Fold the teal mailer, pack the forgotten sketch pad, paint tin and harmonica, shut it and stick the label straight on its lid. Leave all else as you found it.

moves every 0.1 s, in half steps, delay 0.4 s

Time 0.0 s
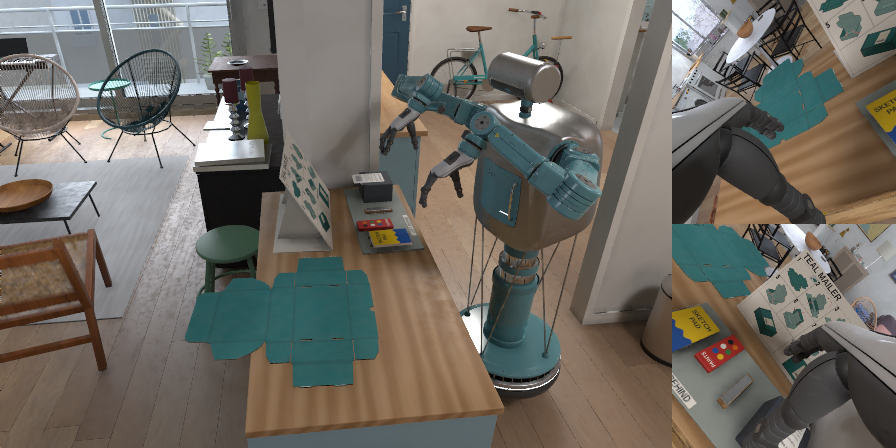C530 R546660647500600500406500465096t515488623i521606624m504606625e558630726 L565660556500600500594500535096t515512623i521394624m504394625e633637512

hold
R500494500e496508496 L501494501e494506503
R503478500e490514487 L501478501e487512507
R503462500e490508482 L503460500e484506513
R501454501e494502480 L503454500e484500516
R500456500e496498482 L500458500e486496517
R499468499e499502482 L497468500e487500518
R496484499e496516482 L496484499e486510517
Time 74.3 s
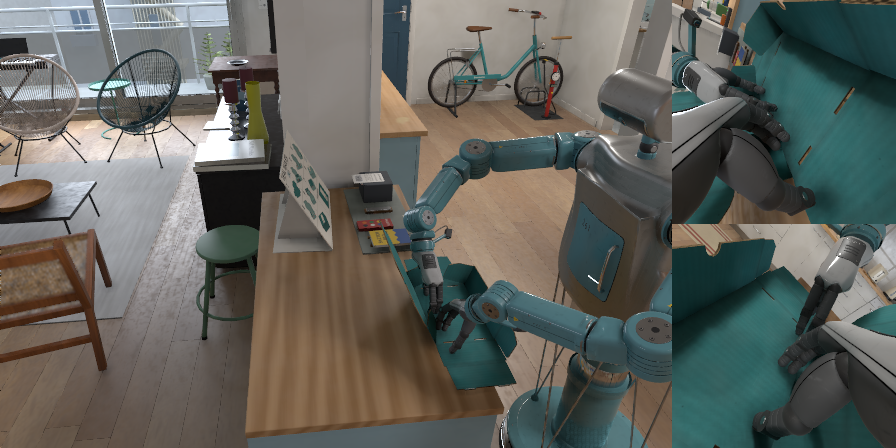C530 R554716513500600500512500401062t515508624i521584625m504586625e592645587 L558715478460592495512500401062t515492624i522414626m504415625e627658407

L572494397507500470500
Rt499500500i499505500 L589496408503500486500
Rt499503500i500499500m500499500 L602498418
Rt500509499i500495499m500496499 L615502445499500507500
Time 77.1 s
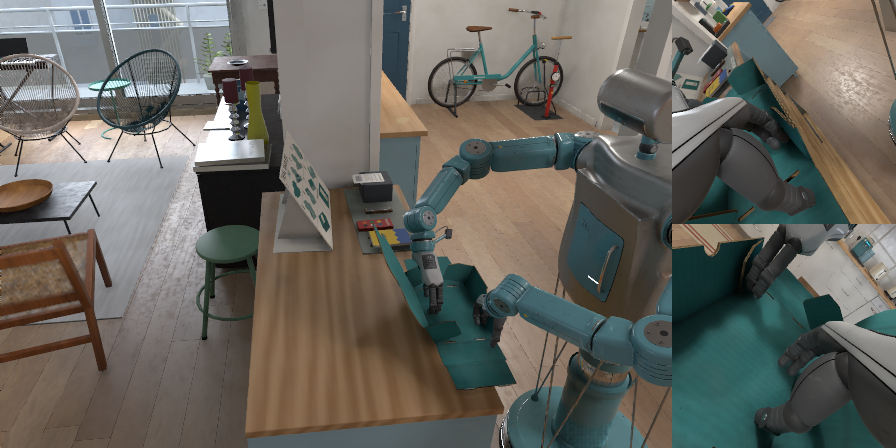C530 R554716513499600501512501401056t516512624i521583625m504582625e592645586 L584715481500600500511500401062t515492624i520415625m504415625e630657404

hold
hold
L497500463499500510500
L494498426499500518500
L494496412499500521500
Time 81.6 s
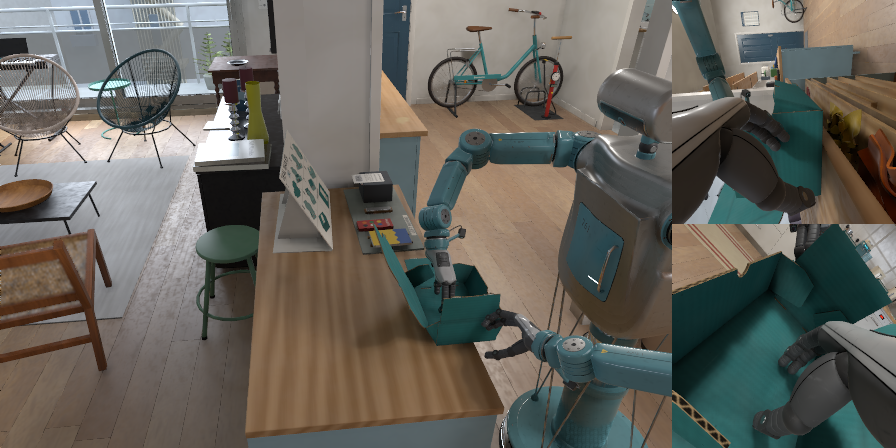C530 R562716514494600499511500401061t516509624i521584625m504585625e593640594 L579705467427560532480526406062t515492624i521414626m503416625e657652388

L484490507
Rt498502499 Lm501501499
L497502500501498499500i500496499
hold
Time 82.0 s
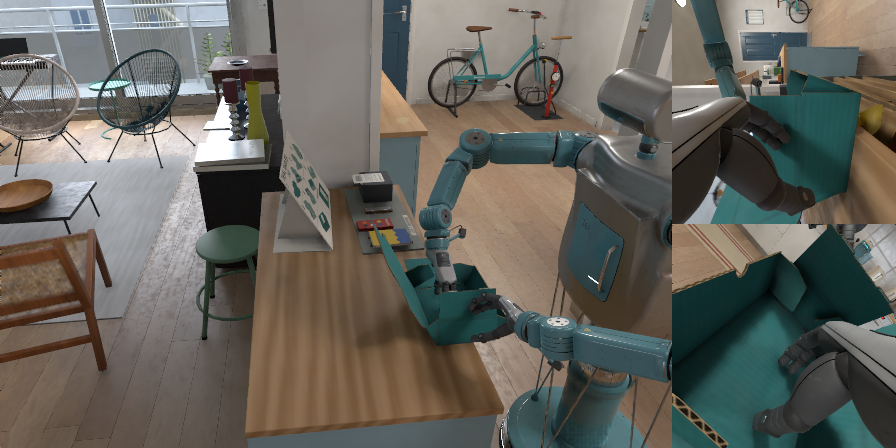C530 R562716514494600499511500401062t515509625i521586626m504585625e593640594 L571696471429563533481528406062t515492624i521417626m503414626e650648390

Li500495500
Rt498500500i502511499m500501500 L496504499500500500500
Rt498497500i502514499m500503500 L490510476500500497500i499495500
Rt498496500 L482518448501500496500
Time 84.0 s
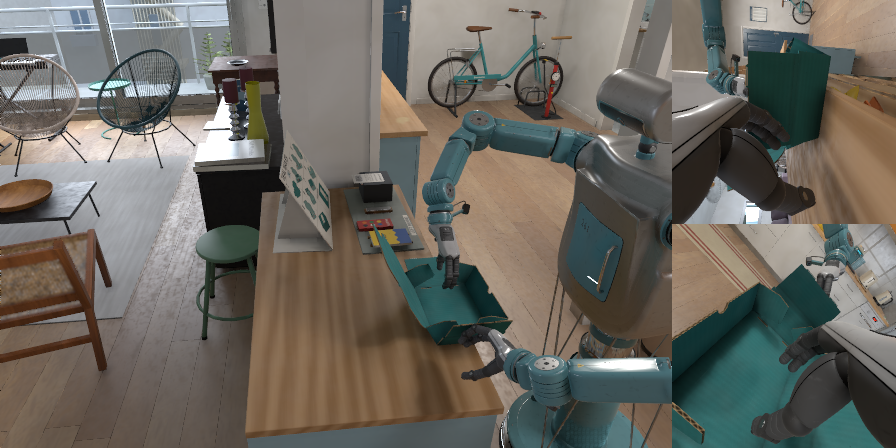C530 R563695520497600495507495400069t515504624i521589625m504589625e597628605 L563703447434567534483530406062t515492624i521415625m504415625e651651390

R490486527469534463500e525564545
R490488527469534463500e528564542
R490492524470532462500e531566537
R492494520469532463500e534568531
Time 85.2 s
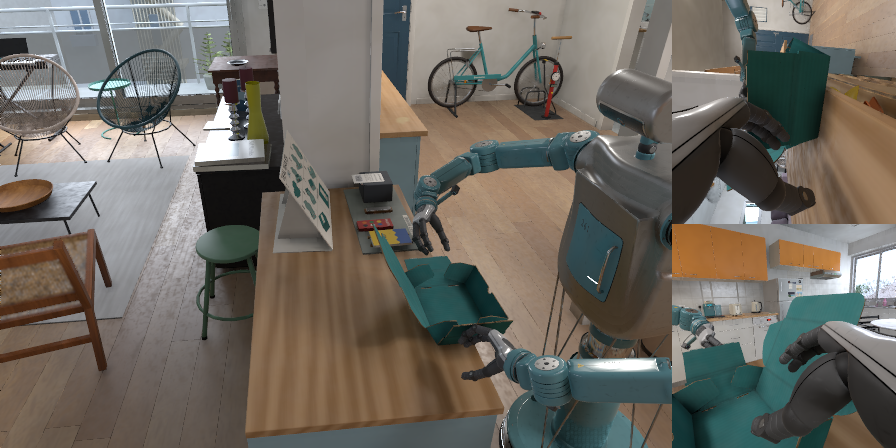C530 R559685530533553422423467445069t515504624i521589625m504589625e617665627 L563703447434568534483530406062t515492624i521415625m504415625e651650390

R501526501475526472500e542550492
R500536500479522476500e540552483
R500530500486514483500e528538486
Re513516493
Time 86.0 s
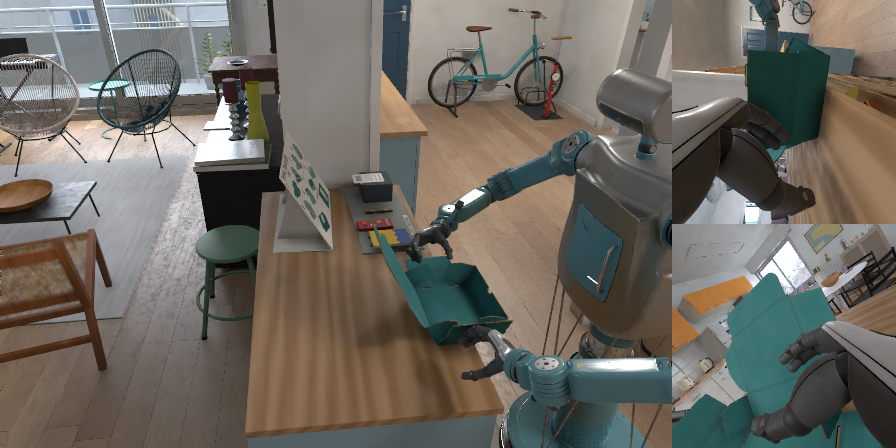C530 R558693531512510401401494488069t515504624i521589625m504589625e633685625 L563703447434568534483530406062t515492624i521415625m504415625e651651390

hold
R503498500 L501500501
hold
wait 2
R501514501t500499500i500501500m500501500
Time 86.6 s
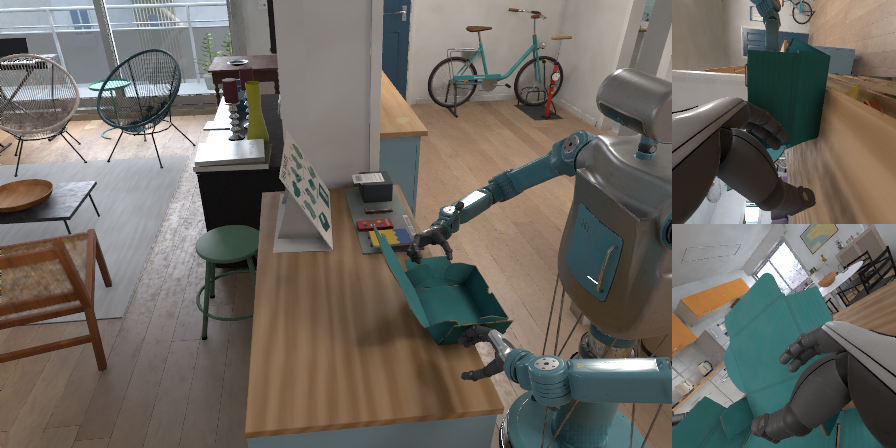C530 R558693531511510401401494488069t515504624i521589625m504589625e633685625 L563703447434568534483530406062t515492624i521415625m504415625e651651390

R501526501501498499500
R501526499501498496500
R503520497501500493500
R513516499500500494500
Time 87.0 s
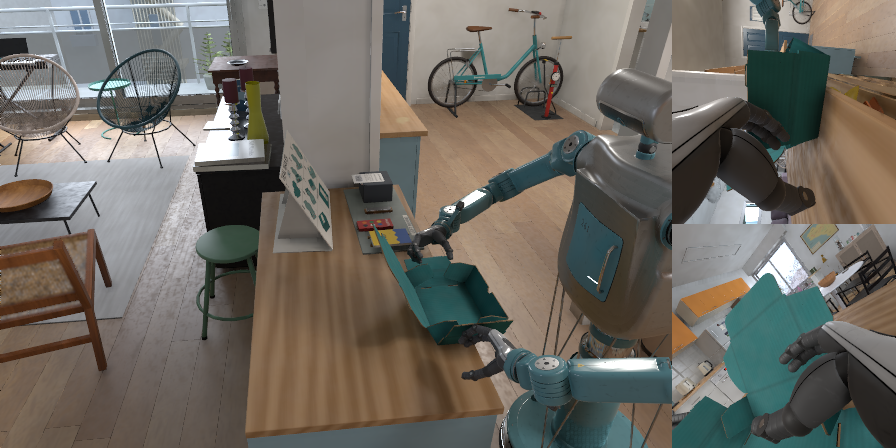C530 R558694531511510401401494488069t515504624i521589625m504589625e634686625 L563703447434568534483530406062t515492624i521415625m504415625e651651390

R521510501501500496500
R525508503500500494500
R528510503501500493500m499500500
R528514503500500492500 L500500500
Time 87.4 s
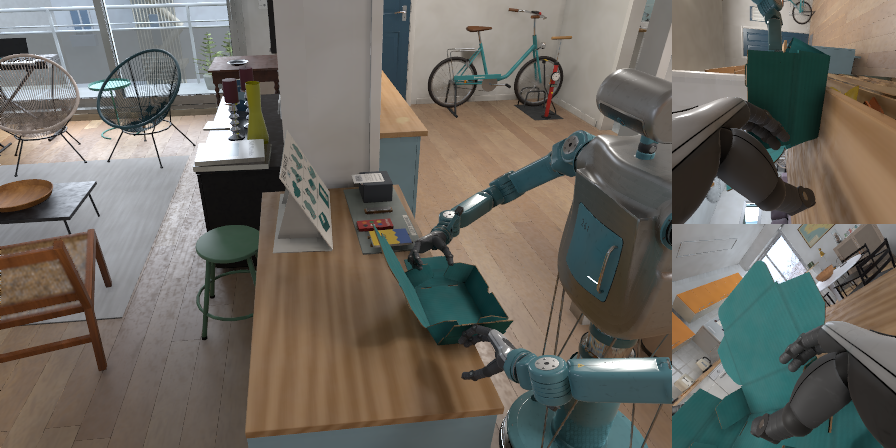C530 R560698531512510401401498487071t515504624i521589625m504589625e634687624 L563703447434568534483530406062t515492624i521415625m504415625e651651390

R524516501501500490500
R514514492500500494500 L500500500
R504512482499500501500m497501500
R497514475499498507500m497502500
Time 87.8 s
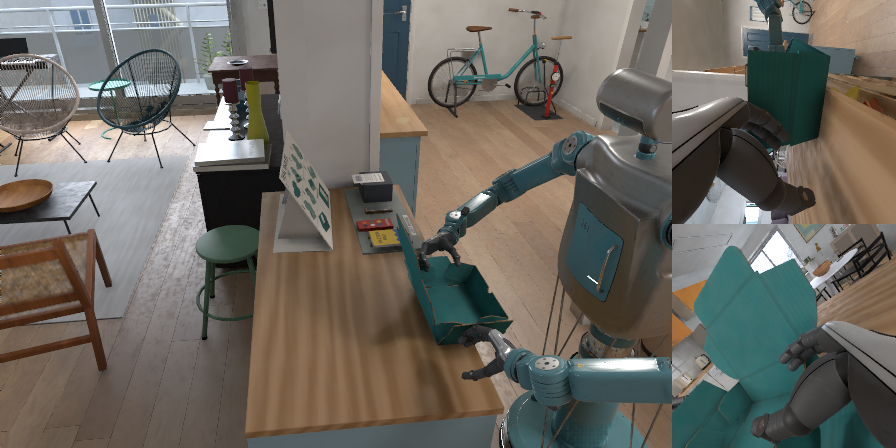C530 R565700531512510401401501488071t515504624i522589625m506589625e638686628 L563703447434568534483530406062t515492624i521415625m504415625e651651390

R493516473499498513500m496503500 L499500504
R490518473499500518500 L499490521
R490518476497502520500 L497480542
R493516484499500513500t495500500 L497476551500498500500
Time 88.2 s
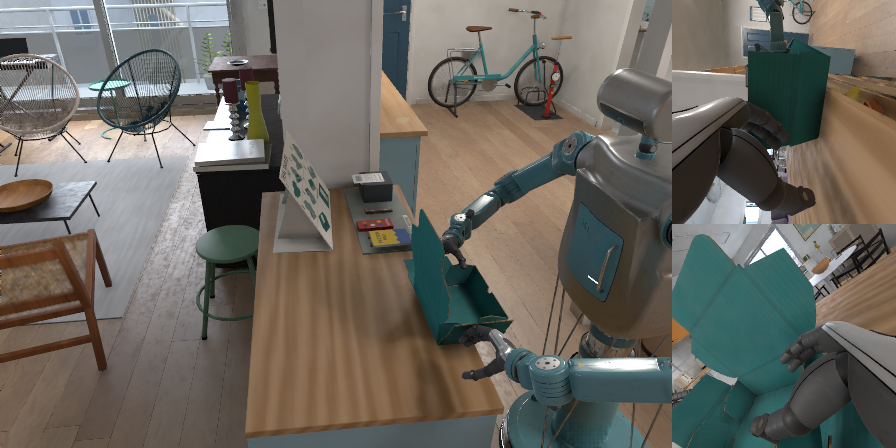C530 R567701528513510401401499487070t517503624i522589625m506588625e639689625 L563703447434568534483530406062t515492624i521415625m504415625e651650390

R497514494500500503500t494499500 L499476552
Rt493498500 L499476552
Rt492498500m497499500 L499478552504498499500m499500500
L499488549514494492500
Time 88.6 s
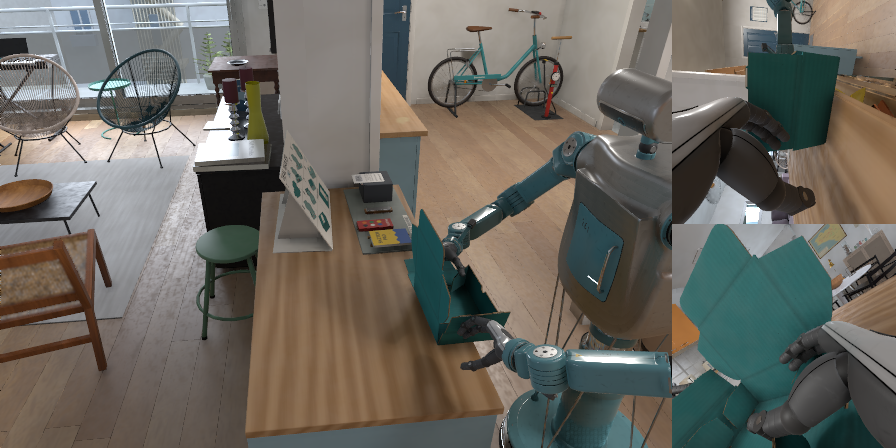C530 R565702523511510401402486487070t519505624i522589625m504591625e640696617 L563699454434568533484530406062t515492624i521415625m504415625e650649390

Rt492497499 L499496547525488486500
Rt492497499m498498500 L497508542533486479500
Rt491496498 L494518540537488475500
Rm498498500 L490528538537492475500i500494500
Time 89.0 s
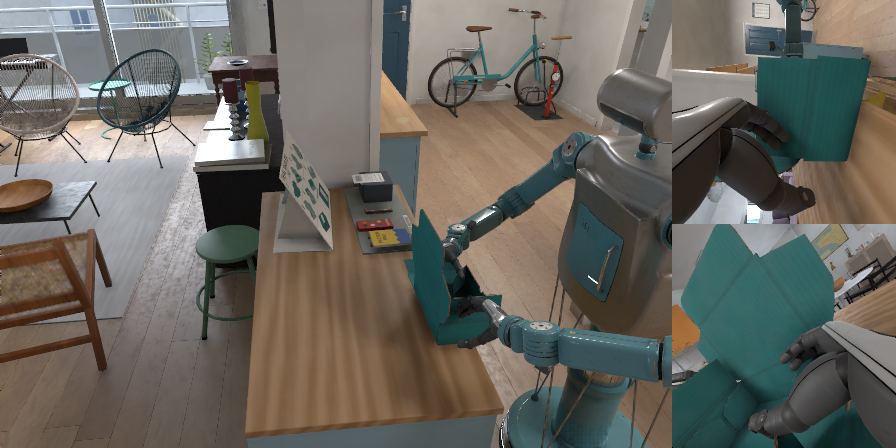C530 R565702523511510401402486488070t518506625i522589625m504592625e640696617 L563695465435568535487535407062t515492624i521415625m504415625e647649391

Rm498498500 L489536537537496475500i500493501
Rt490495499m498498500 L486544531534502480500i500494501m501500500
L486548525528506486500i500496500
L490532516516504493500
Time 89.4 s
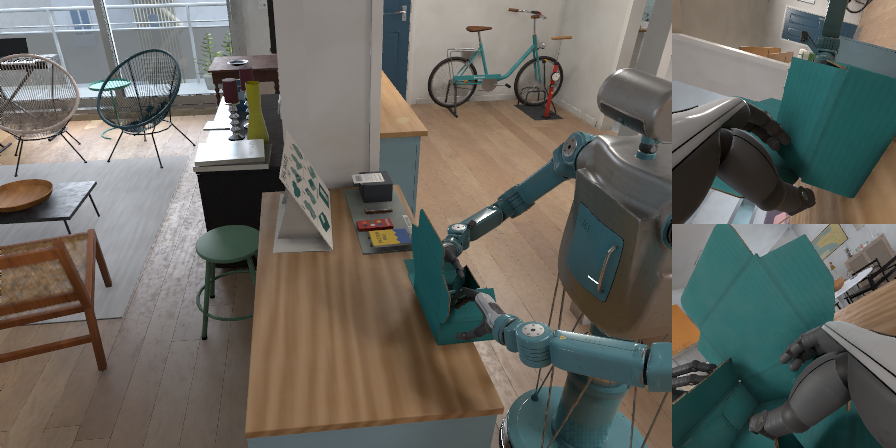C530 R565702523511510401402486488069t517506625i522589625m504591625e640696617 L562698474444568547503558419060t515492624i521418625m504415625e645657395

Rt490496498 L494514506
Rt489496498 L497506503500500500500i500502500
Rm499498500
Rt489492498i500503500m499501500 Lt500499500i501503501
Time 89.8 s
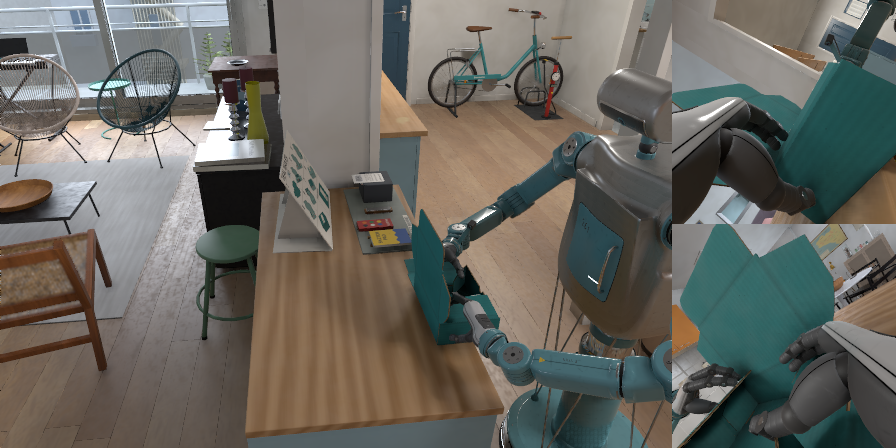C530 R565702523511510401402487488071t517504625i521589625m504590625e640696617 L560705480453563561509573432064t515492624i521411625m504415625e641668401

R503514500t489491498 Li501504501
hold
Rm499501500 Li500504500
Rt488493497 Li500504500
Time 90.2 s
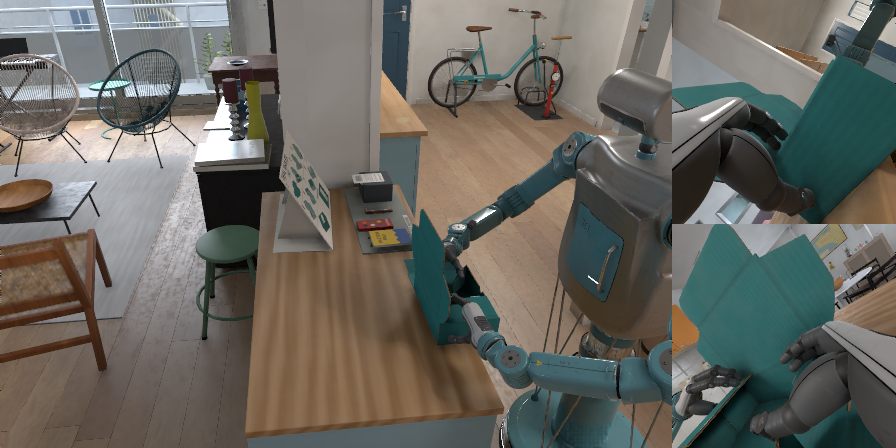C530 R565702523511510401402487488070t516505625i522590625m504590625e640696617 L560706480453563562509573432064t515492624i521411625m504415625e641668402

Rt488493497 L499510504494498500500t501498500i500505500
L500514506484496501500
R503514503 L501514507459494504500t501498501
Rt488493497 L501512507438492506500i500504500
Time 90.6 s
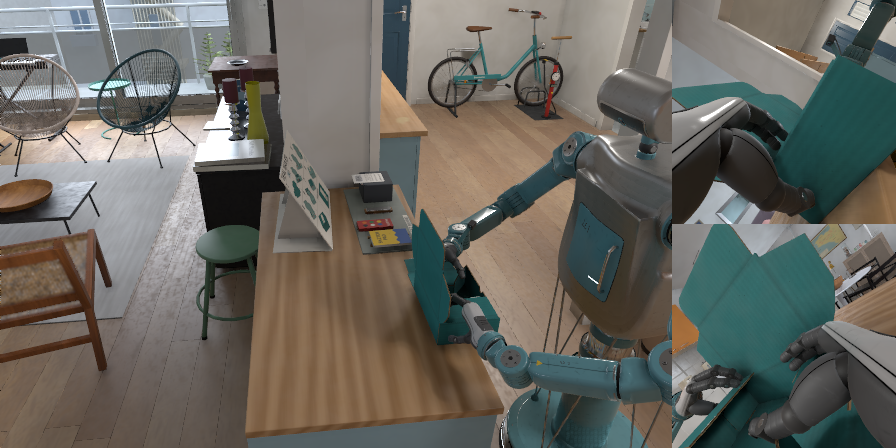C530 R565702523511510401402487488075t516502625i522592625m504592625e640696617 L560706480452563562509573432063t515493624i521413626m504415625e641668402

L500510503436492504500
L499514499446494500500t500501500
Rm499500501 L497526489451498496500
L494536477451500493500
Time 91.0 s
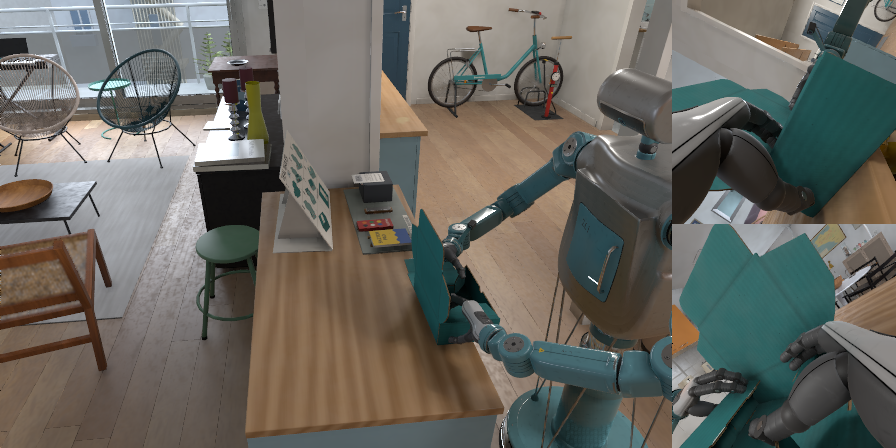C530 R565702523511510401402487488076t516502624i522592625m504592625e640696617 L561708481448575541510553416060t515491625i521416625m504415625e638659399

L494534483452500492500i500501500
Rt488495497m499499500 L496524496453500493500
Rt488496498 L497514500467500496500e458434576
Rt488497497 L499508499484498499500i501500500e484476533
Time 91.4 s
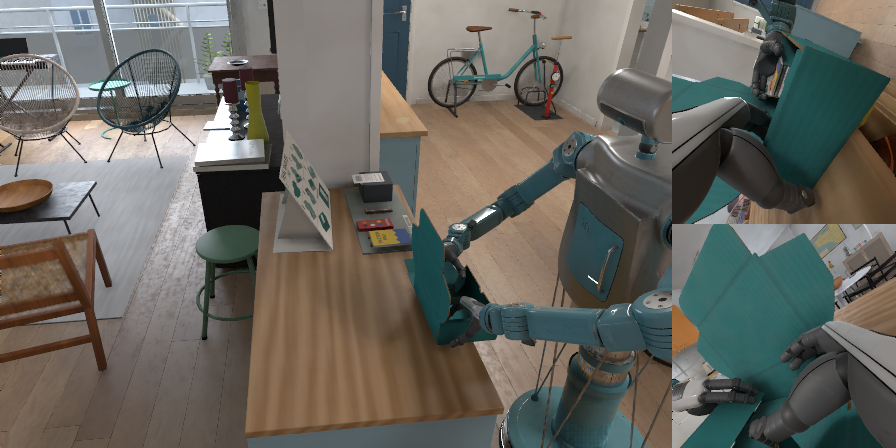C530 R565702523511510401402487488076t515501624i522592625m504593626e640696617 L560713478449585509512518402061t515491625i521416625m504415625e625634406

hold
hold
Rm499499499 Li501502501
Rt487494497 Lt500497499m500504500
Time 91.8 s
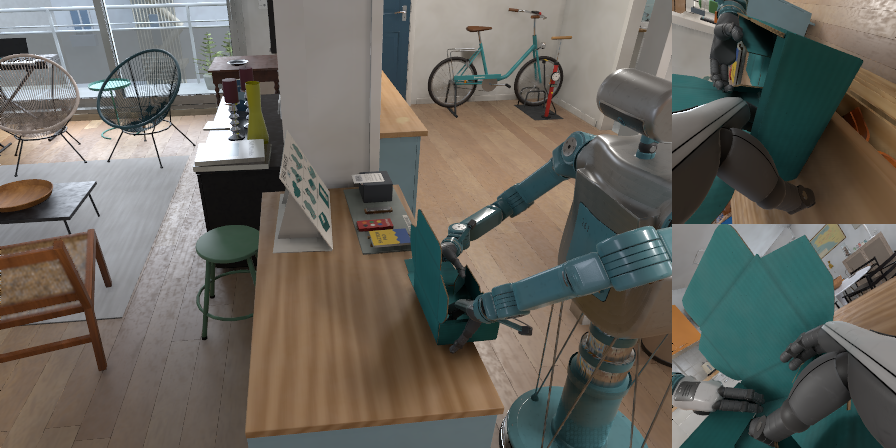C530 R565702523511510401401488488074t516503624i522592625m504592626e640696617 L560715477450586489513495401061t515492625i520415625m504415625e616620420

Rt487493497 Li501501500m500505500
Rt486492497 Lt500496500i501500500m500505500
Lt500495500m499500500
Rt486492497 Lt500495500m500499500
Lt500496500
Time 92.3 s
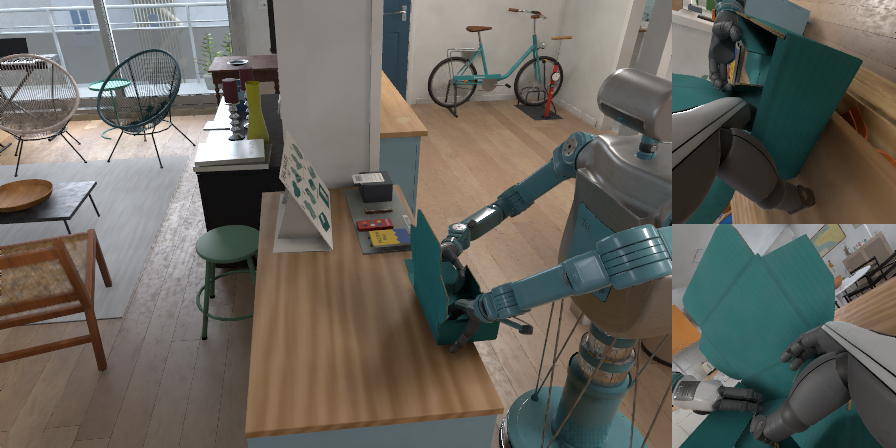C530 R565702523511510401401488488073t516504623i522592625m504592625e640695617 L560715477450586489513495401059t515490624i521414625m504417625e616619420

Rt485492496 Lt500496500
Rt486492496
Rt486491496m499500501 Lt500497500
Lt500497500
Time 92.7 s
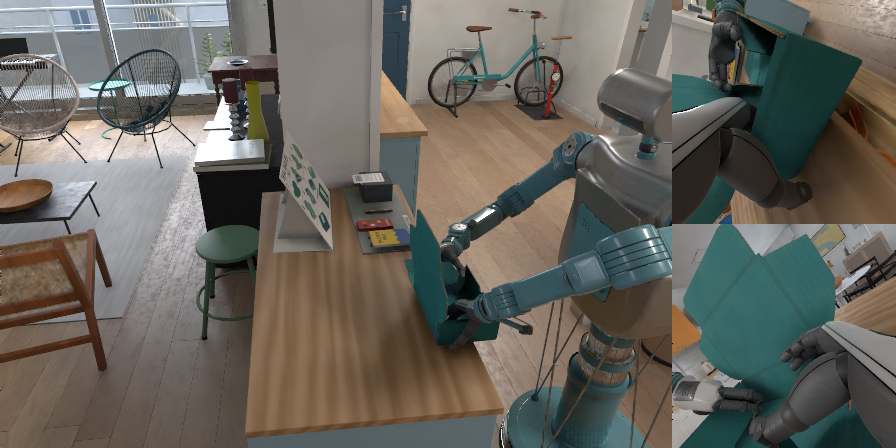C530 R565702523511510401401488488075t516502623i522592625m504592625e640695617 L560715477450586489513495401054t515485624i521414625m504418625e616619420

Rt486492497
Lt500497500
hold
Lt500498500
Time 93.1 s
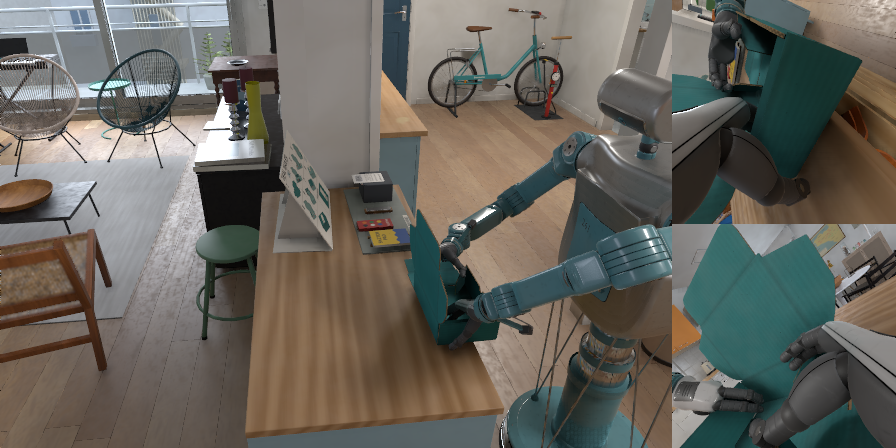C530 R565702523511510401401488488078t516500622i522592625m504592625e640695617 L560715477450586489513495401050t515481624i521414625m504418625e616619420

Rt487494497 Lt499498500
Lt499498500
Lt500498500
Rt488494497 Lt500498500
Lt500498500
Lt500498500
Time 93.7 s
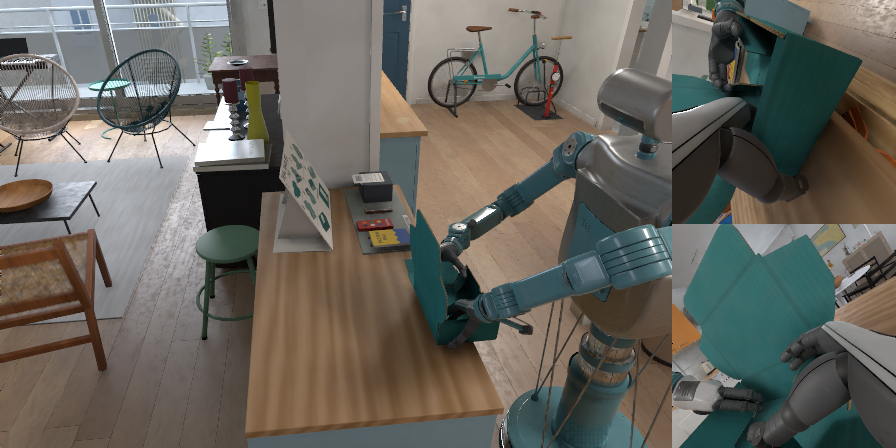C530 R565702523511510401401488488080t516498622i522592625m504593626e640695617 L560715477450586489513495401045t515476624i521414625m504418625e616619420

Rm499499499 Lt500498500
Lt500498500
Lt500498500
Lt500498500
Rt489494496 Lt500498500
Rt489494497 Lt500498500
Rm500499501 Lt500498500
Lt500498500
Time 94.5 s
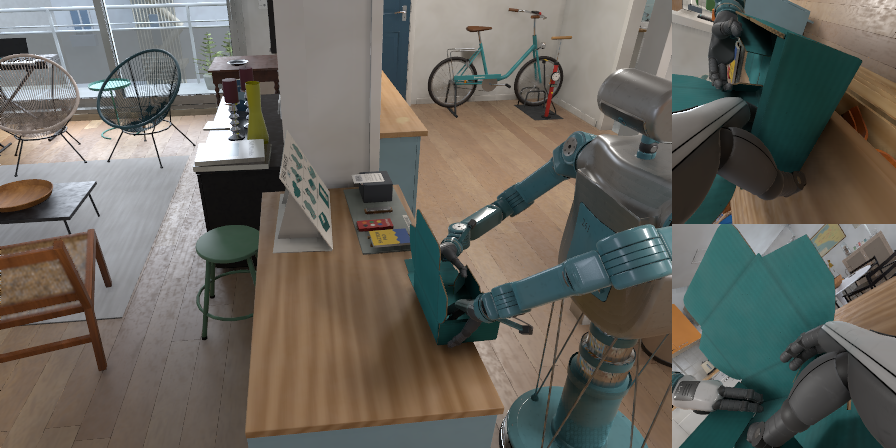C530 R565702523511510401401488488080t516497622i522592625m504592625e640695617 L560715477450586489513495401041t515472624i521414625m504418625e616619420

Rt489495497 Lt500498500
hold
Rm499500500 Lt499499500
Lt499499500
Lt500499500
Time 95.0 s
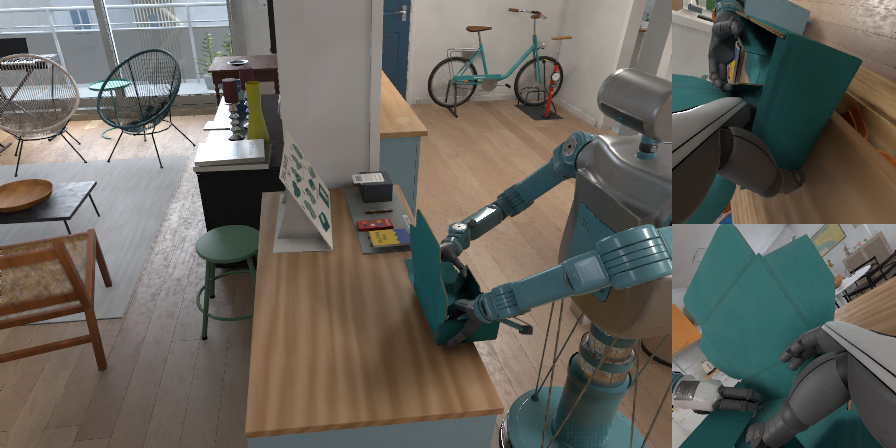C530 R565702523511510401401488488080t517497622i522592625m505592626e640695617 L560715477450586489513495401038t516469624i521414625m504418625e616619420

Lt500499500
Rm498500500 Lt500499500
Lt500497499i500505500m500502500
Rt489494498 Lt502483493i500515499m500507499
Lt504470486i500525497m500513498
Lt505467482i500528495m500514497
Rt490496497 Li500521496m500509498
Rm499499500 Lt503471484i500516496m500509498
hold
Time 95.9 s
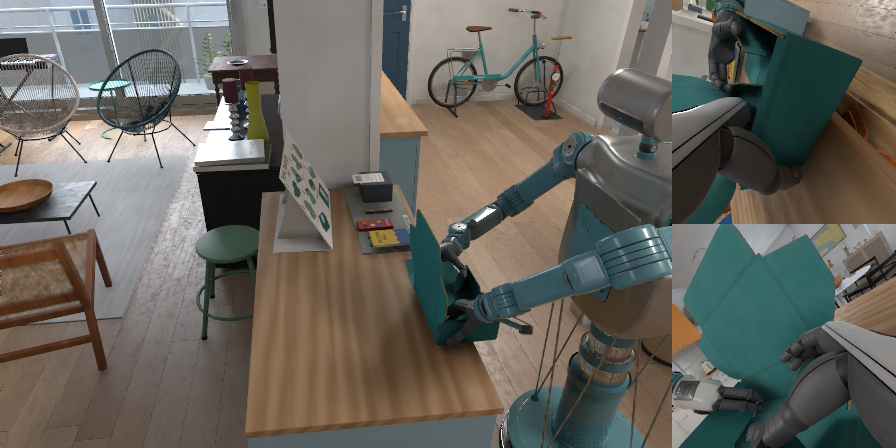C530 R565702523511510401401488488081t517496622i522592625m504592625e640695617 L560715476450586489513495401026t516462622i520419625m504422625e616620420

Rt489496498 Lt504472484i500515495m500507498
L503506508500502497500t504471483i501517494m500508498
Rm499498500
Rt490497498
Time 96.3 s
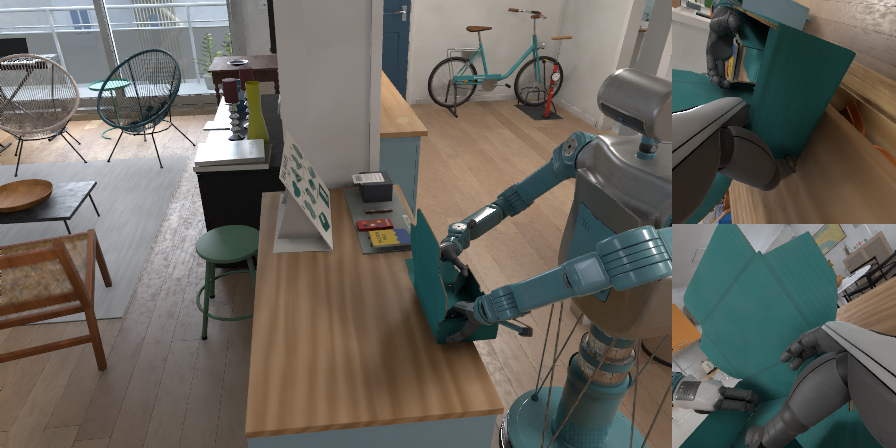C530 R565702523511511401401488488083t517494621i522592625m504593625e640695618 L559716475450586488514494401004t516452620i520434623m504433623e616620420

L504508510501502504500t502476487i500514496m500507498
L507510513501504518500t501482492i500509498m500505499
L507510516503504531500t500487494i500505499m500503499
Rt490498498 L507512516504504535500t500490496i500502500m500501499
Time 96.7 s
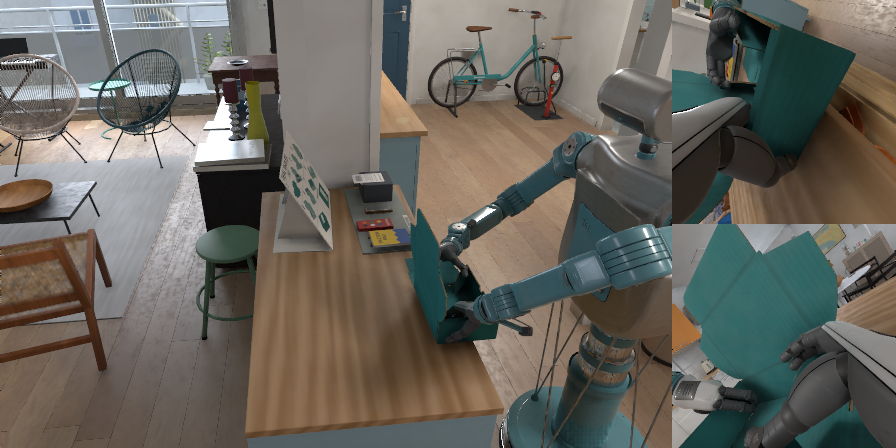C530 R565702523511511401401488488084t517493621i522592625m504592625e640695618 L559715475450586488514494401003t517452621i521434624m504433623e616619420

Rt490497498 L506512514504504533500t500491496i500501500m500500499e525580458
Rt490499499 L503520511500504523500t501489495m500499500e518572473
Rt491498499 L501530507499504516500t501488495
Rt492500499 L501536504t501488495i500499500m500499501
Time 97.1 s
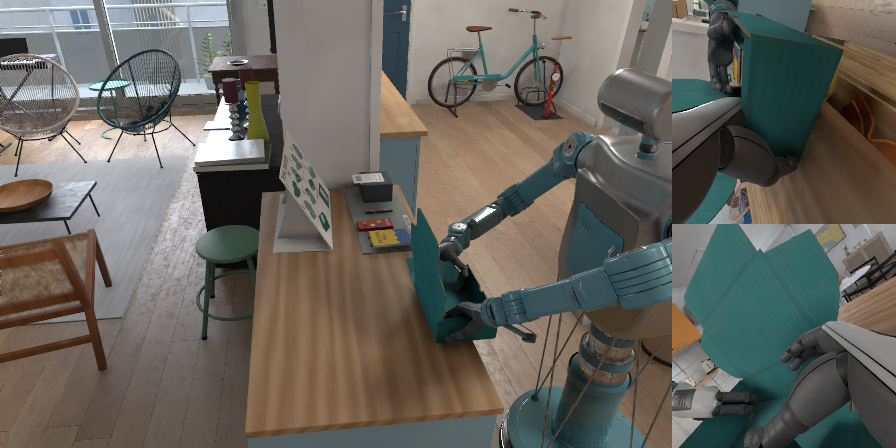C530 R565702523511511401401488488085t517492620i522592625m504592625e640695618 L560715477434575490514498401005t515455622i521435624m504434623e620628412

Rt492499499 L501540504m500499501
Rt492500499 L501542504t501488496
Rt492499499 L503542503t501488496i500499500m500499500
hold
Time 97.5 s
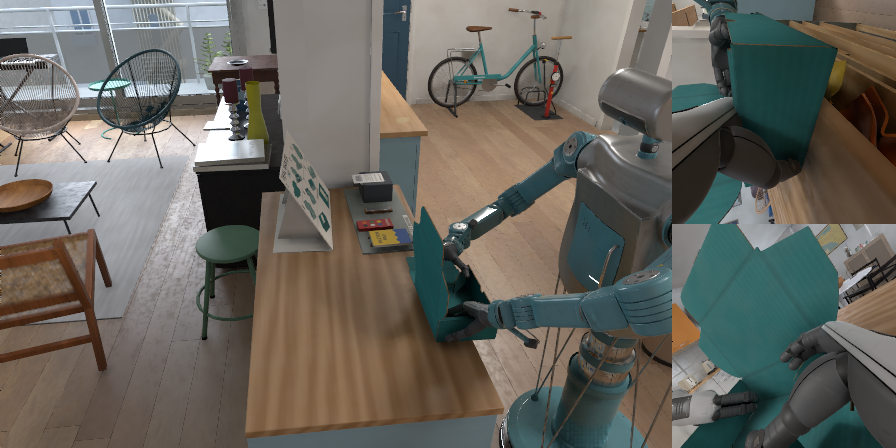C530 R566702524511511401402487488086t515491620i522592625m505592625e640695617 L560715478429569490514501401010t516459623i521435624m504433624e622634409

Rt492500499m498499500
hold
Rm497499500 Lt502487496
hold
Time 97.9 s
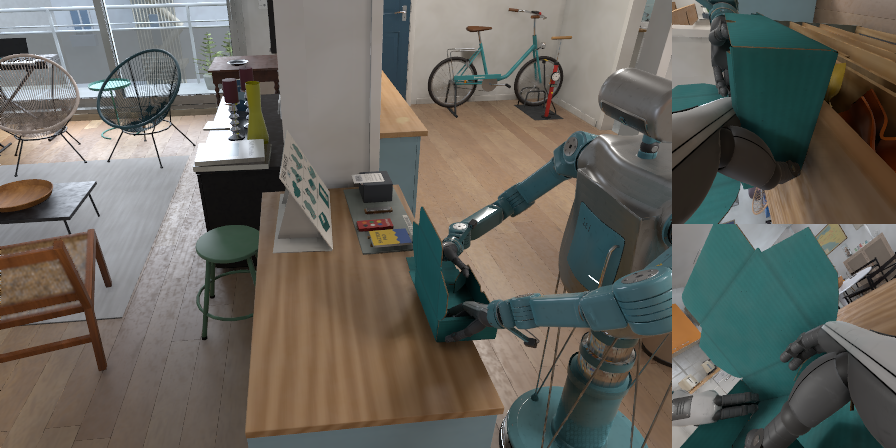C530 R566702524511511401402487488085t516492620i522592625m505592625e640695617 L560715478430571490514500401013t514460624i521434624m504432624e621634410

hold
hold
L500538500499506513500
Rt492500499
hold
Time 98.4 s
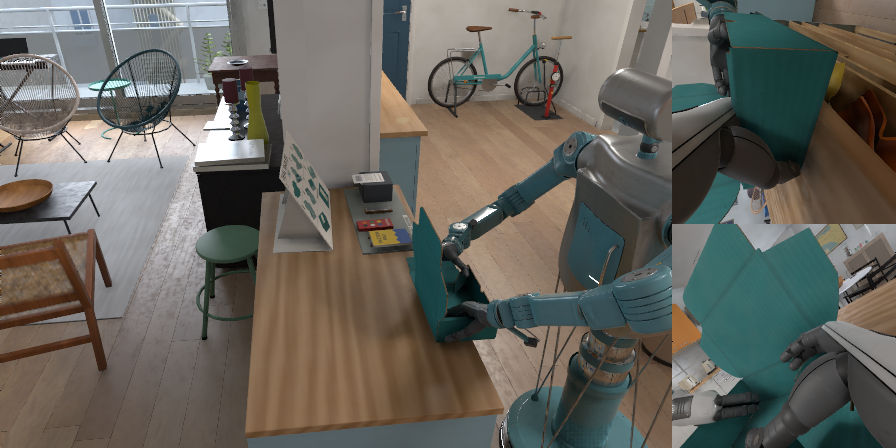C530 R566702524511511401402487488084t516493621i522592625m504592625e640695617 L560715478430571490515500401012t514460624i521433624m504432624e621634410

hold
Rt492500499
hold
Rt493500499
Rt493500499m499499500
hold
Rm499499501
Rt492500500
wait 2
Rt493501499
hold
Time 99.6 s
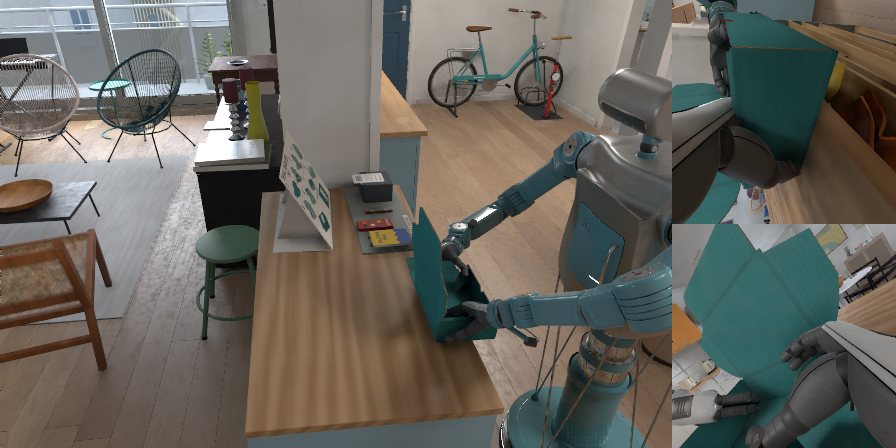C530 R566702524511511401402487488083t516494621i522592625m504592626e640695618 L560715478430571490515500401012t514460624i521433624m504432624e621634410

Rt493501499
Rt493501500m499499500
hold
Rt493502499m499498499
Rt493502499
Rt493502500
hold
Rt492502500m498500500 L501536501
